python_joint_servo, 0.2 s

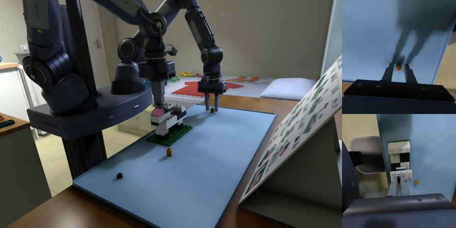R joints -14 34 21 111 -36 54 -32, 378 -39 146, 0 0 -100, 100 0 0, 8. L joints 17 39 7 110 -44 36 -64, 429 269 25, 0 0 -100, -100 0 0, 29. Torso joints 472. Base. Camera 801 -587 346, -53 77 -34, 83 55 -7
right.servo_j([-0.242, 0.596, 0.366, 1.937, -0.628, 0.947, -0.551])
right.gripper.move(0.008)
left.servo_j([0.289, 0.673, 0.125, 1.915, -0.769, 0.630, -1.113])
left.gripper.move(0.029)
torso.move(0.472)
base.move(0.000, 0.000, 0.000)

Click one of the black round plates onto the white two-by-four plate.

right.servo_j([-0.243, 0.597, 0.365, 1.938, -0.629, 0.946, -0.550])
right.gripper.move(0.018)
left.servo_j([0.290, 0.671, 0.127, 1.916, -0.767, 0.632, -1.114])
